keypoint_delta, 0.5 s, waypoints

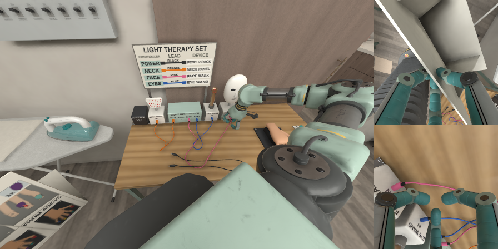R 264 551 504, -4 99 16, -78 7 -62, 22, tips 0 -19 132, 17 10 133, -17 10 132. L -532 316 -60, -3 100 2, -82 -4 57, 0, tips 0 9 145, 5 -4 145, -5 -5 145. Base. Head -35 48. Camera 1483, 0 74 67, 100 0 0

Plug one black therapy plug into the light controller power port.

R322515418473502496507500461t500499501i500500500m500500501 L499500500477498518525500484t500476484i473518475m527518475 B500500500
